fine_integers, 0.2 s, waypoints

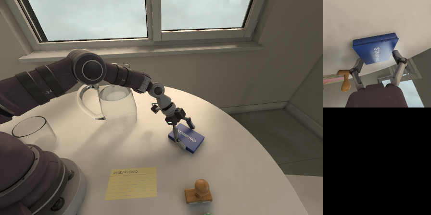R 356 -183 18, 13 -57 -81, 99 14 7, 75. Camera 68 -290 395, 61 45 -65, 60 -80 0
35613,-18331,1797,17174,19318,-4853,7491

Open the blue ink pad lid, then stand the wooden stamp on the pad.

35474,-18310,1897,16927,19823,-5169,6896
